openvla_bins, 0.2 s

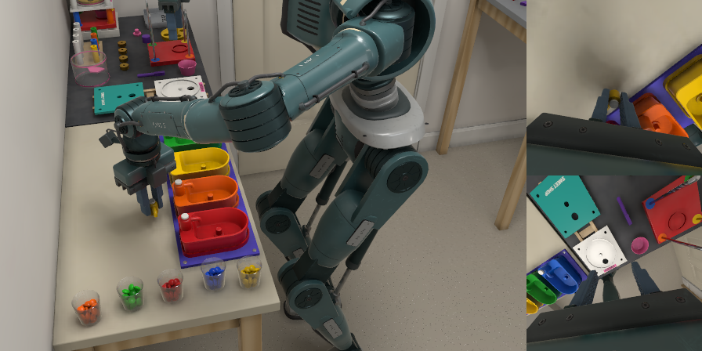R -225 -376 1473, 0 78 63, 7 -63 77, 60. L -222 59 1143, 1 78 63, 68 -46 57, 19. Base. Camera 801, 0 -78 -63

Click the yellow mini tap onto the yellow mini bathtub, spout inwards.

128 128 128 128 128 128 139 130 110 119 128 107 111 1 128 128 128
